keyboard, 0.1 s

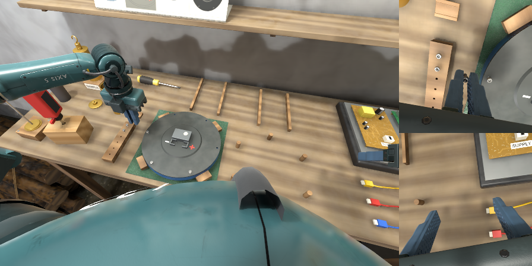R 446 382 209, 8 87 49, 99 0 -15, 76. L -216 440 386, 0 100 -1, 97 0 -25, 8. Base. Head 14 53. Camera 515, 0 80 60, 100 0 0

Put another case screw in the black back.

L> d18 w9 x8
